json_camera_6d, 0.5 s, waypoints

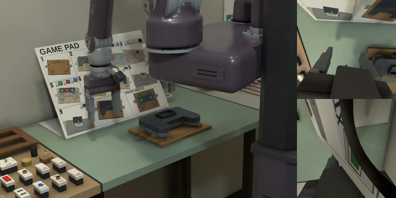R 68 -46 1689, 3 95 32, -66 -22 72, 44. L -133 44 1346, 3 95 31, 86 -19 48, 72. Base. Camera 546, -4 -95 -32
{"right": {"position": [0.068, -0.046, 1.689], "rotation": [-0.753, 0.232, -0.616, -0.657, -0.217, 0.722], "gripper": 0.044}, "left": {"position": [-0.133, 0.044, 1.346], "rotation": [-0.510, -0.254, 0.822, 0.859, -0.189, 0.475], "gripper": 0.072}, "base": [0.000, 0.000, 0.000]}

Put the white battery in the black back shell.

{"right": {"position": [0.068, -0.019, 1.697], "rotation": [-0.753, 0.232, -0.616, -0.658, -0.218, 0.721], "gripper": 0.044}, "left": {"position": [-0.134, 0.044, 1.346], "rotation": [-0.510, -0.254, 0.822, 0.859, -0.190, 0.475], "gripper": 0.072}, "base": [0.000, 0.000, 0.001]}
